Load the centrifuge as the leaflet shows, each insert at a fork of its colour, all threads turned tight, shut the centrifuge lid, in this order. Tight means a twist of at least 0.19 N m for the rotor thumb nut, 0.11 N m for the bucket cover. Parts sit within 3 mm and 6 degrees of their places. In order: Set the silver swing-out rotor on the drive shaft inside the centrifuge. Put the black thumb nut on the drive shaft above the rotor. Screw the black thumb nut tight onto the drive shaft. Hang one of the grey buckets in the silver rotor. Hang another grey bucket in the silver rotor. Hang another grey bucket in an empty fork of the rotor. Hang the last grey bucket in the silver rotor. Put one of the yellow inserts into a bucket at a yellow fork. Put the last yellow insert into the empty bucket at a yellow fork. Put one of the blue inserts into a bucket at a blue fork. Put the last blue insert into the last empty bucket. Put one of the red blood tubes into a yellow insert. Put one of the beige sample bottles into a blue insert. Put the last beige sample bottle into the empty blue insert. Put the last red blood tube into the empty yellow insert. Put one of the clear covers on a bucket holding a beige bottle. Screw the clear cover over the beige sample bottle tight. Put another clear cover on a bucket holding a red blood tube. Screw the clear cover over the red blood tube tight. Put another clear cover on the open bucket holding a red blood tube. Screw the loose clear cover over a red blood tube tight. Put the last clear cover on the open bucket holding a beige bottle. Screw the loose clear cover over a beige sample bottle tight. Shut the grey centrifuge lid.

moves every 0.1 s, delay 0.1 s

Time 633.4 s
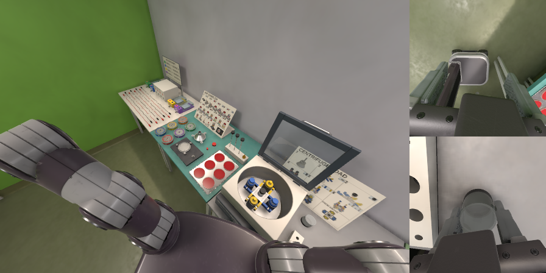C547 R630729244500600500589500455053e621603244 L396669300500600500542500591094e426550287

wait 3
R500491500
R499481502500498500500
R495470509500490500500
R490461518500480501500
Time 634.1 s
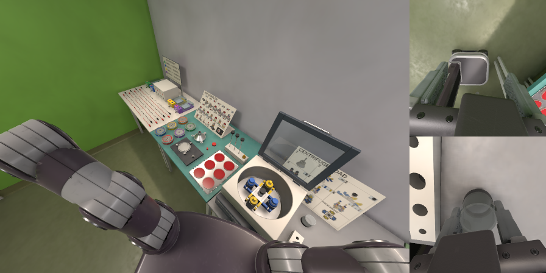C547 R630724245501600500591499458053e620599244 L396669300500600500542500591094e425550287

R485458526500471501500
R482459532500465500500e481460527
R480459533500463500500e481460528 Le500500500
R480459533500462501500e483460527 Le501500500
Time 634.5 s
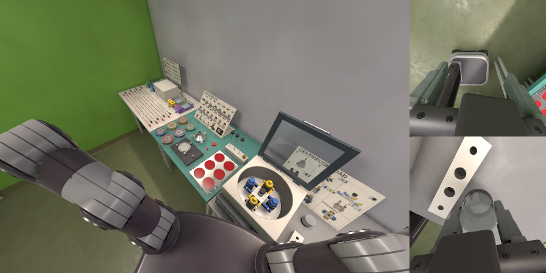C547 R624705256501600499600499502053e613582253 L396669300500600500542500591094e425550287

R481459533500461501500e479461524 Le501500500
R481460533501461501500
R481461533501461502500e468466516
R481463535500461501500e464470514 Le503502499
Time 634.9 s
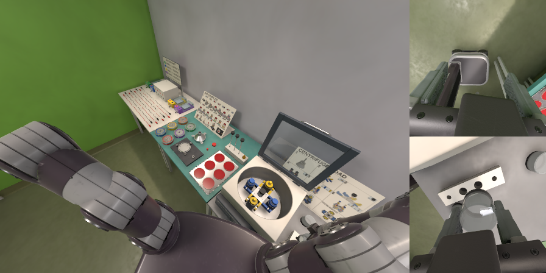C547 R616688271501600500582499557053e602565264 L396670300500600500542500591094e426551287

R479468538500461501500e467476515
R477475541500461501500e472482517 Le500499500
R474486544501462501500
R472494546501462501500
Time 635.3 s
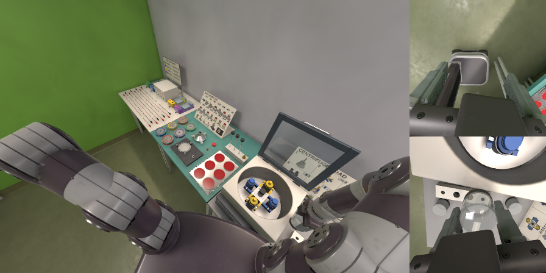C547 R606675288502600499537500593053e588554271 L397670300500600500542500591094e427551287

R470500547501462502500
R470503548501463502500
R470504548501463501500
R470504548501462501500
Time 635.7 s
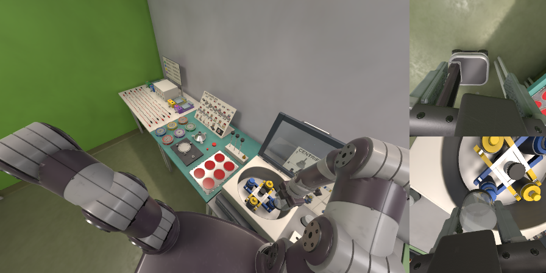C547 R593675308501600499482501598053e579555282 L397670300500600500542500591094e427551287

R470503549501461501500
R470502548501462501500
R471503545501464502500
R474504541501467502500
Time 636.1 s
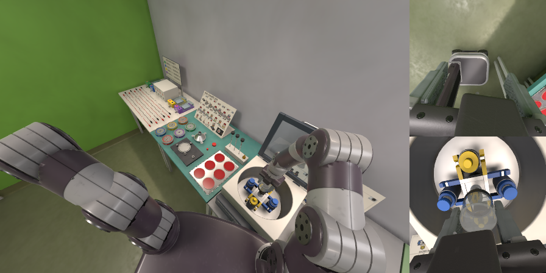C548 R580677329501600499432501573053e571559293 L397670299500600500542500591094e427551286

R482507530501475501500
R489509517501485500500
R495506508501493500500
hold
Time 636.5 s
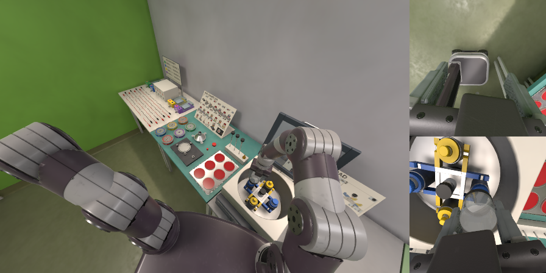C548 R573680340501600500412501548053e566565301 L397670299500600500542500591094e427551286

hold
hold
hold
R501504499
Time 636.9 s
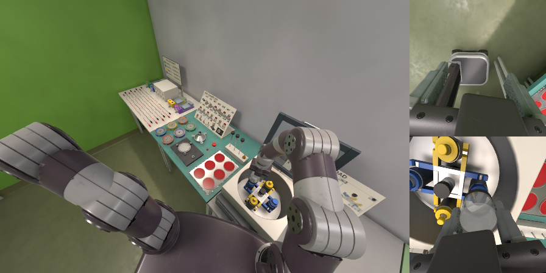C548 R572680340501600500412501547053e566566302 L397670299500600500542500591094e427551286

R501509499
R501513499
R500516500501500501500
R500515500
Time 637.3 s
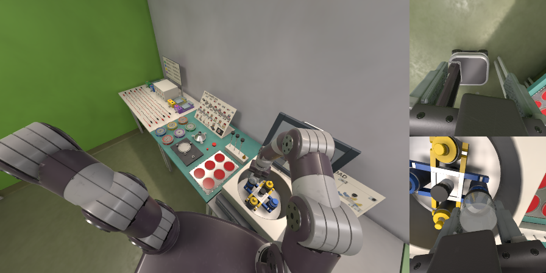C548 R572685340500600500412500547053e566568304 L397670299500600500542500591094e427551286

R501513499
R501512498
R501511498
R501509499
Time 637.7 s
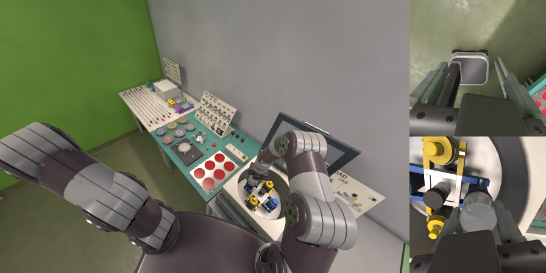C548 R572691340500600500412500547053e567573306 L397670299500600500542500591094e427551286

R501507499
R500504499
hold
hold
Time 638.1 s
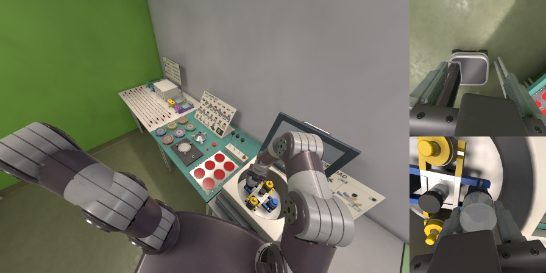C548 R572694340500600500412500547053e567575308 L397670299500600500542500591094e427551286

hold
R501499499500522500500
R501499499500545500500
R501499499500553500500
R500500499500554499500
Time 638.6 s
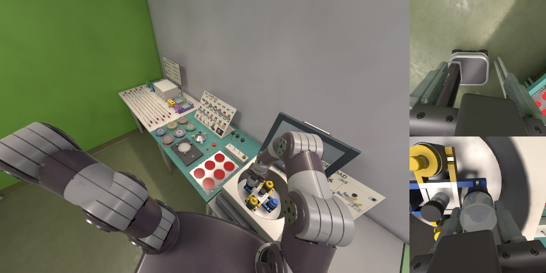C548 R572694340500600501432499574053e567575308 L397670299500600500542500591094e427551286

R500500499500554499500
R500499499500554500500
R501499499500554501500
R501499499500554500500
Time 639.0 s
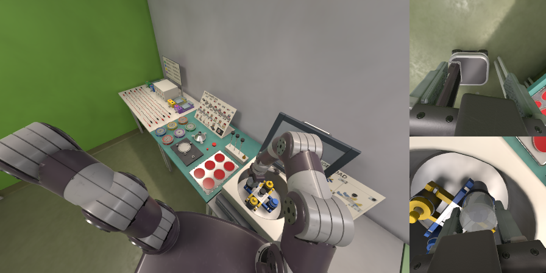C548 R572694340500600501508499600053e567575308 L397670299500600500542500591094e427551286

R501499499499555500500
R500500499500555500500
R500500499500554500500
R501499498500554500500
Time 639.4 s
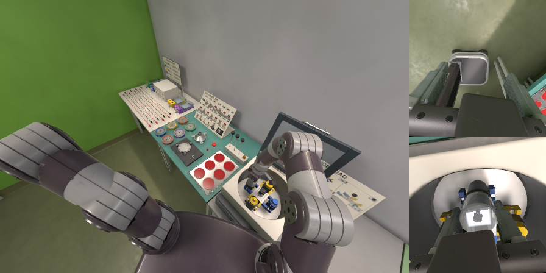C548 R572694341500600500579499561053e567576308 L397670299500600500542500591094e427551286

R501499499500555500500
R501499499500555500500
R501499499500554500500
R500498499500554500500
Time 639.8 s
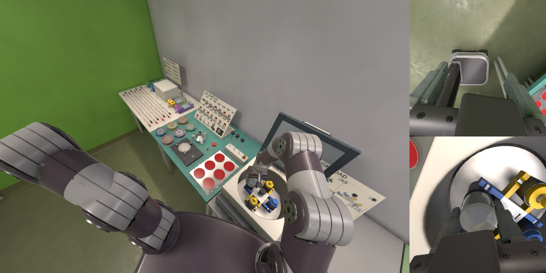C548 R572694341500600500599500483053e567576308 L397670299500600500542500591094e427551286

R500498498500555500500
R501499499500555500500
R501499499500554500500
R500499499500554500500
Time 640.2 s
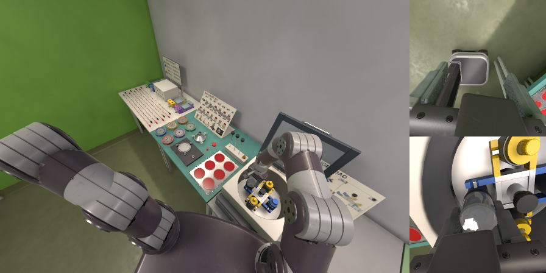C548 R572694341500600500554500416053e567576308 L397670299500600500542500591094e427551286

R500499499501554500500
R500499498500555500500
R500498498500555500500
R500499499500554500500
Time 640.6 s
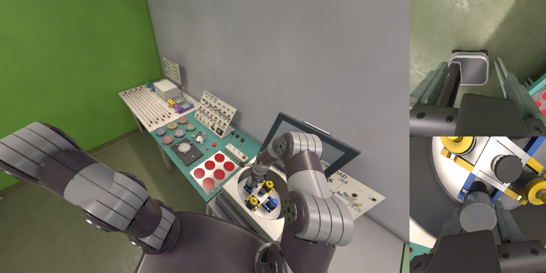C548 R572694340500600500475500403053e567576308 L397670299500600500542500591094e427551286

R500499499500554500500
R500499499500554500500
R500499499500550500500
R500499499500544500514
